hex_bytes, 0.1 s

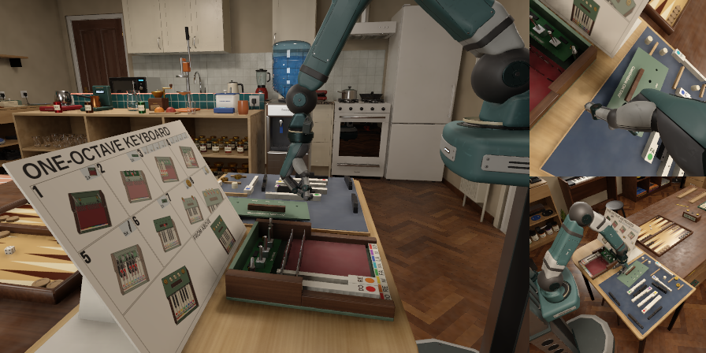R 116 269 764, 57 80 -18, -76 60 24, 0, tips 74 41 110, 21 49 121, 5 40 64. Base. Camera 341, 0 28 96, 100 1 0

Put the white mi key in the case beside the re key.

6CF8337D8800800800FFF800800800800800800800800800800800800
